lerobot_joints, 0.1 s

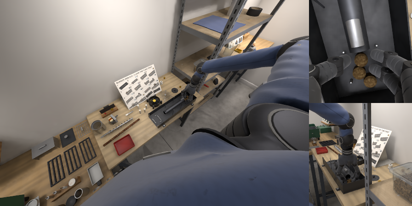R joints 85 73 -122 99 -51 1 116, 583 -588 878, 0 15 -99, 100 -3 -1, 34, tips 0 -29 176, 15 28 178, -15 28 178. Torso joints 919. Base. Head -24 55. Camera 122 -40 1724, 52 -23 -82, -41 -91 0
{"j1.pos": 85.5, "j2.pos": 73.3, "j3.pos": -122.0, "j4.pos": 98.8, "j5.pos": -50.8, "j6.pos": 1.0, "j7.pos": 115.5, "grip.pos": 22, "thumb_x.pos": 0.0, "thumb_y.pos": -29.2, "thumb_z.pos": 176.4, "index_x.pos": 15.2, "index_y.pos": 27.6, "index_z.pos": 178.2, "middle_x.pos": -15.2, "middle_y.pos": 27.6, "middle_z.pos": 178.2, "t1.pos": 919.3, "forward.pos": 0.0, "left.pos": 0.0, "turn_left.pos": 0.0, "pan.pos": -23.9, "tilt.pos": 54.8}

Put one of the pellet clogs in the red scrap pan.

{"j1.pos": 83.3, "j2.pos": 72.9, "j3.pos": -120.9, "j4.pos": 98.2, "j5.pos": -49.5, "j6.pos": 0.4, "j7.pos": 115.2, "grip.pos": 22, "thumb_x.pos": 0.0, "thumb_y.pos": -29.1, "thumb_z.pos": 176.5, "index_x.pos": 15.2, "index_y.pos": 27.6, "index_z.pos": 177.9, "middle_x.pos": -15.2, "middle_y.pos": 27.6, "middle_z.pos": 178.5, "t1.pos": 923.7, "forward.pos": 0.0, "left.pos": 0.0, "turn_left.pos": 0.0, "pan.pos": -23.9, "tilt.pos": 54.8}
